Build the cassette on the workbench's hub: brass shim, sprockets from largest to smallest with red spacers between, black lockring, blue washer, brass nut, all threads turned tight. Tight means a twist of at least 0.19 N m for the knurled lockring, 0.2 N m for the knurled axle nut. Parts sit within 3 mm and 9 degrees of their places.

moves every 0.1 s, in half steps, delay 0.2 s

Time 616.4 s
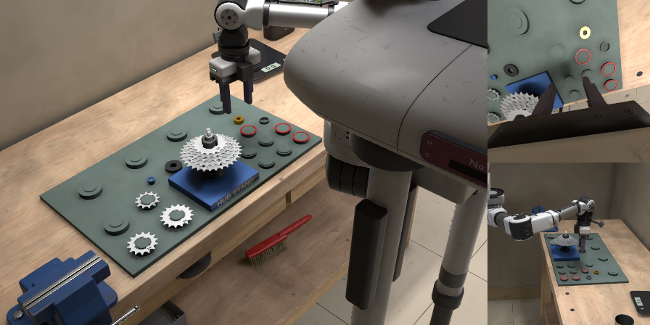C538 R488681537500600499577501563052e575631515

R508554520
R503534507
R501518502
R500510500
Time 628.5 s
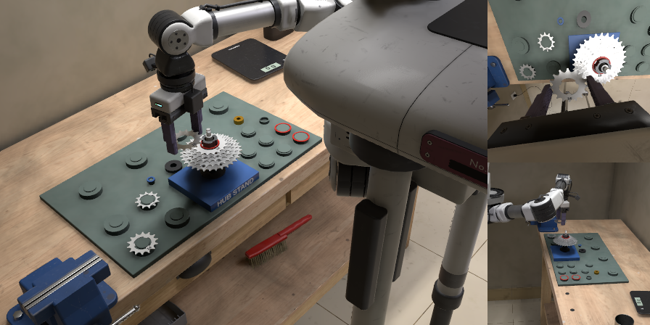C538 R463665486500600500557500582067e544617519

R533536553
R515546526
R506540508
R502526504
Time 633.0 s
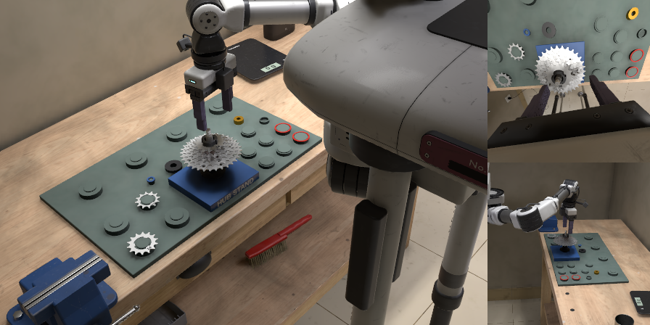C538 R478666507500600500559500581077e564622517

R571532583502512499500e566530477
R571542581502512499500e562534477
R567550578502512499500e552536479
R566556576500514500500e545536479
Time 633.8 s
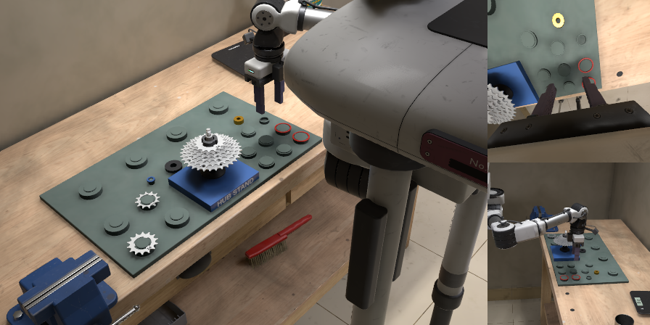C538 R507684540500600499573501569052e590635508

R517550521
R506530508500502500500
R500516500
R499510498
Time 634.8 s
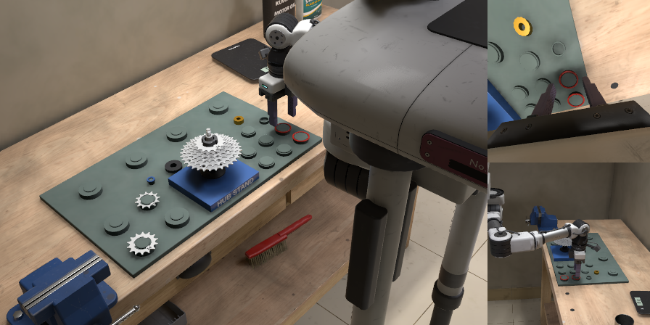C538 R514697547500600500576500565052e593644506

R502532499e504510500
R501534497
R499524498
R500514500
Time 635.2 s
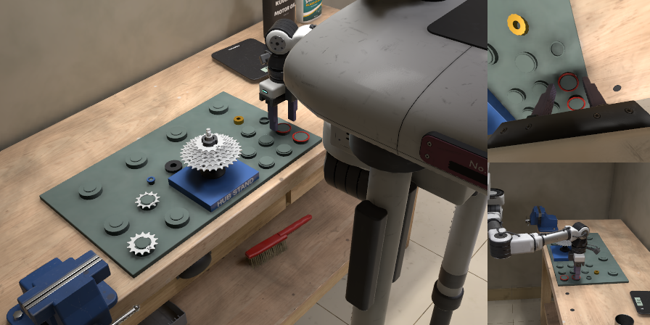C538 R514702547500600500576500565052e593645506

R500508500
hold
hold
R500500500500500500470
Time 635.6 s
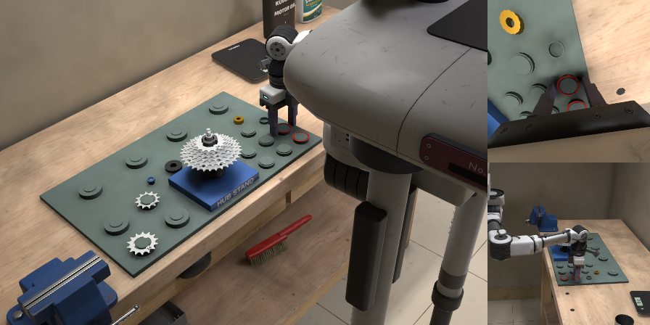C538 R514705547500600500576500565052e593647506

hold
hold
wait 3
R500496500
R501478502
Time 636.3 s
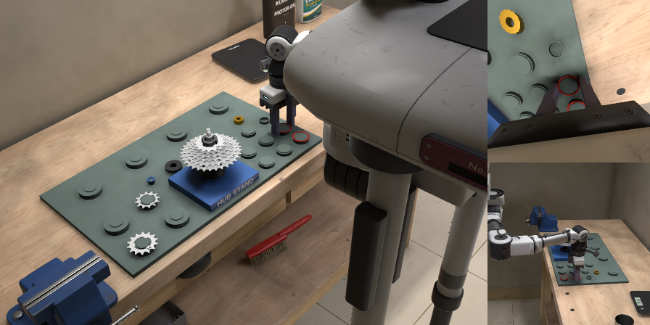C538 R514705547500600500576500565041e593647506

R502454504
R506426508
R512406512e501446497
R512394514e497442499
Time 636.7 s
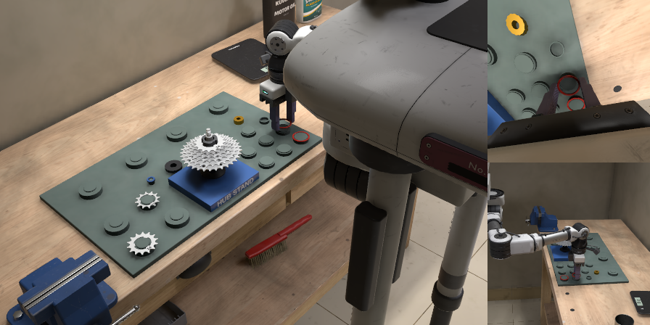C538 R514700547500600500576500565041e593645506

R508392508e497442497
R488404488
R468422466e483438501
R448448442e478432500
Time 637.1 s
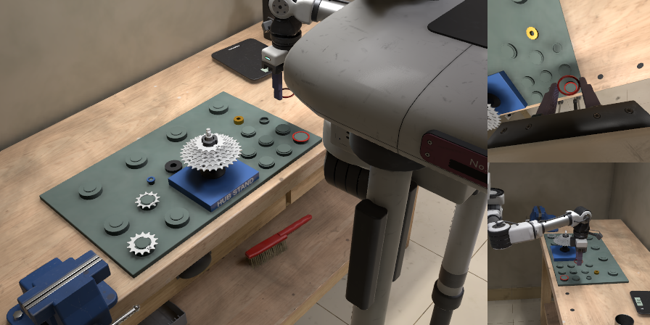C538 R516678549500600500576500565041e593634505

R434474424e474448504
R429492417e467474514
R427498418e460484519
R426500416e455484521
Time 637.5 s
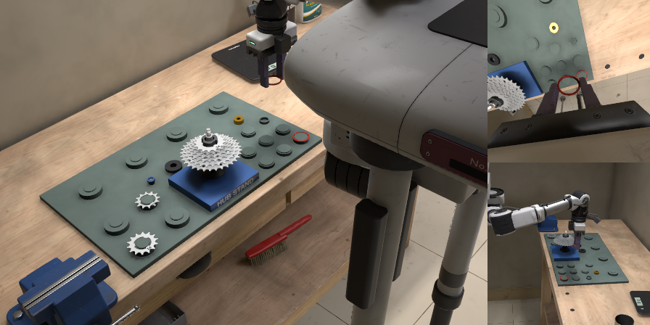C538 R506666538500600500576500565041e589621506

R426500416e446484522
R428500415e438496528
R429500417e432500528
R430502421e432492524
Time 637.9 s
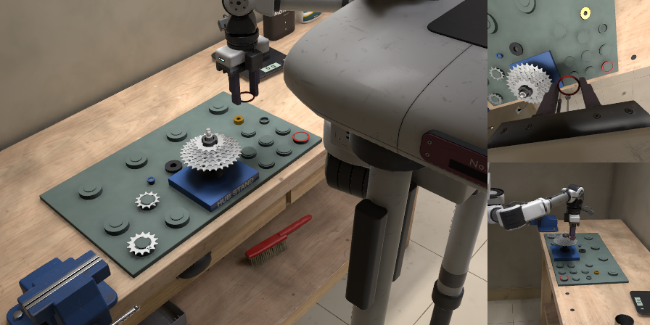C538 R490666521500600500576500565041e579617510

R438504428
R457520449
R475534471
R489534489
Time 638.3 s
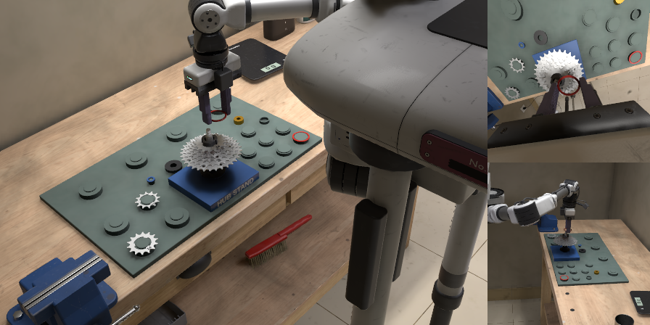C538 R475666504500600500576500565041e564616515

R497524497
R500516500
R501508502
hold
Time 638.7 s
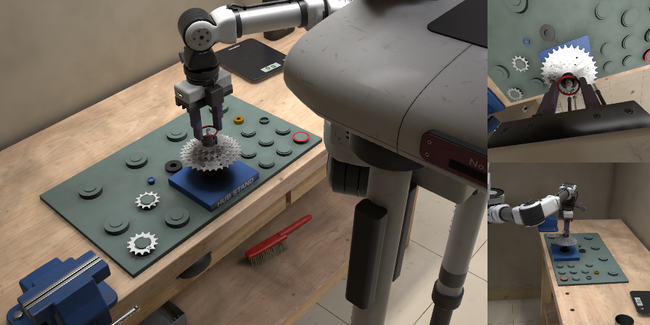C538 R472673500500600500576500565041e560618517

hold
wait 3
R499502498
R501506497
R501510497
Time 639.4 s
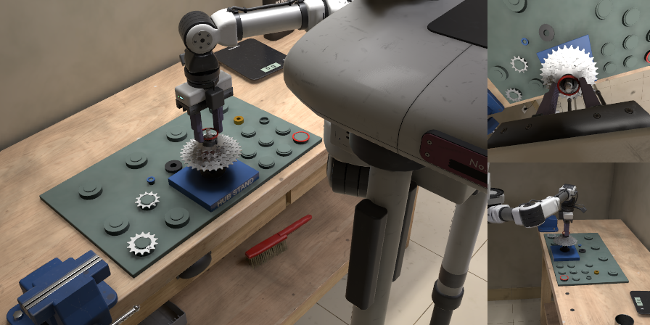C538 R472674501500600500576500565041e561619517

R502510499
R500508500
R500506500
R500506500
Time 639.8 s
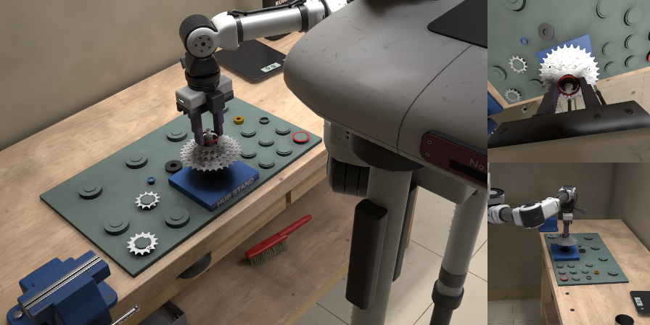C538 R472676500500600500576500565041e561620517

hold
R500504500
R500506500
hold
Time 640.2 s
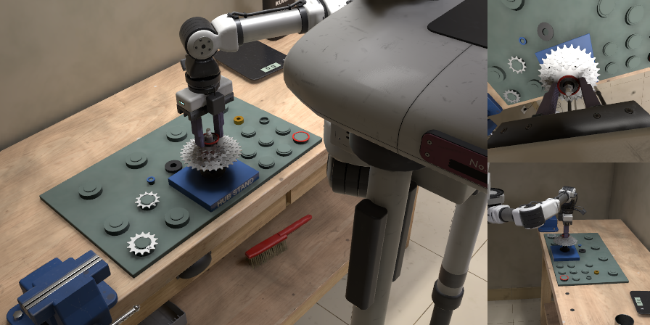C538 R472677500500600500576500565041e561620518

R500502500
hold
hold
R500500500500500500510
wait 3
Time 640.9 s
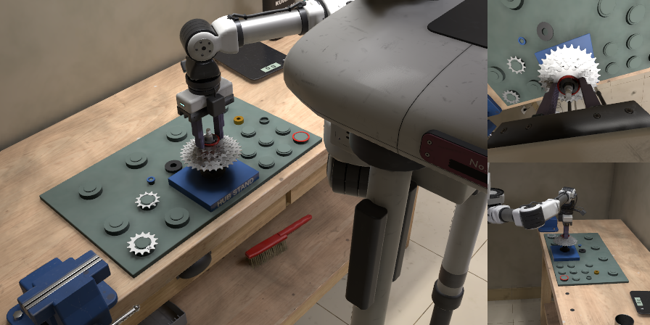C538 R472678500500600500576500565041e561621518

hold
hold
R500488500e498488496
R500468500e500478494
R497452497e497474493
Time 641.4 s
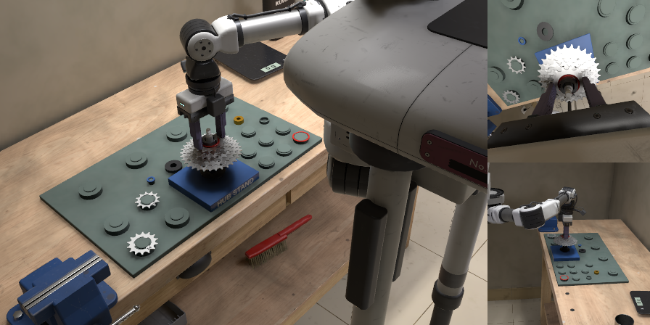C538 R472678500500600500576500565051e561621518

R494446490
R481458471499502498521
R464484445
R450508426500502500500e428480504
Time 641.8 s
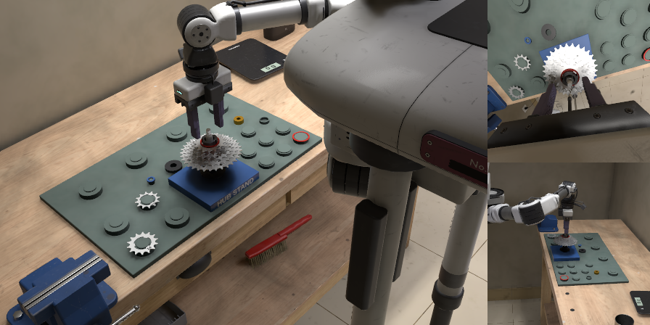C538 R471669499500600500576500565051e560616516

R443522415500504500500e413502510
R442532412500504500500e400526514
R444542413500504500500e401522506
R446548416498504501500
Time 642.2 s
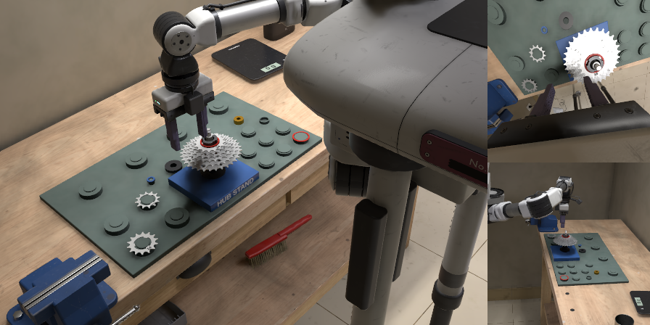C538 R462668485500600500577500563063e545613518

R447552418498506501500
R447554420
R447556420500504500500
R455558432500504500500e415516477
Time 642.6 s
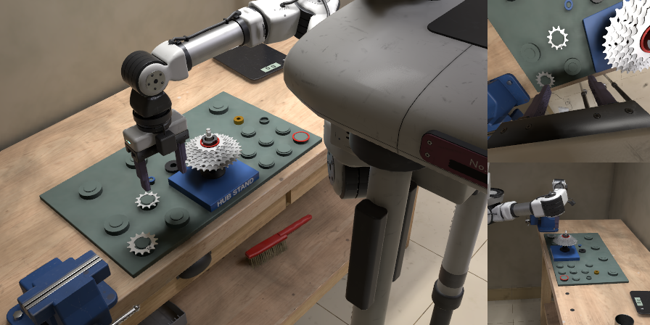C538 R450678467501600500579500561072e524617518

R467560453e438518482
R482552473499502503500
R493536488
R499520498
